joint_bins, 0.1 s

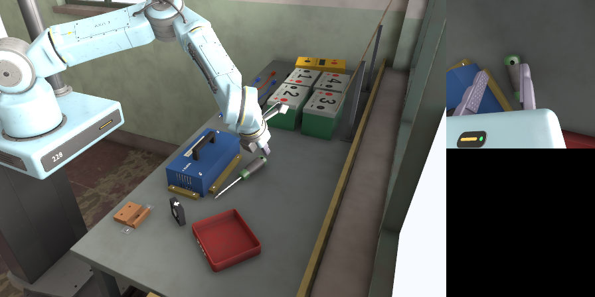R joints 136 -76 118 86 75 90 35, 661 206 71, 14 47 -87, 96 -29 -1, 52. Torso joints 580. Camera 916 -495 582, -39 73 -56, 89 45 -4

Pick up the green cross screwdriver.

126 126 127 122 117 119 144 149 128
